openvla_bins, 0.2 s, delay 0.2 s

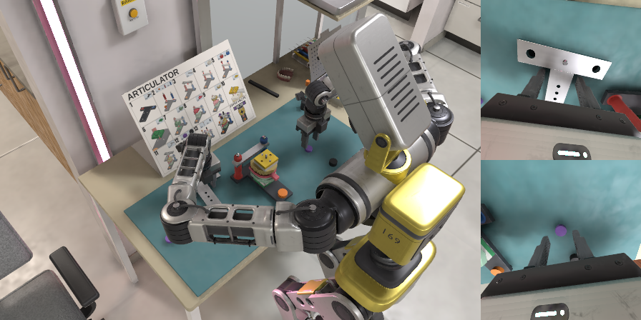R 233 -65 1452, 1 64 77, 75 -52 42, 44. L -117 89 1374, 0 64 77, 84 -43 35, 60. Base. Camera 1138, -1 -64 -77

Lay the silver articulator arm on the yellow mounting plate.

128 128 128 128 128 128 103 128 128 128 128 128 128 46 128 128 128
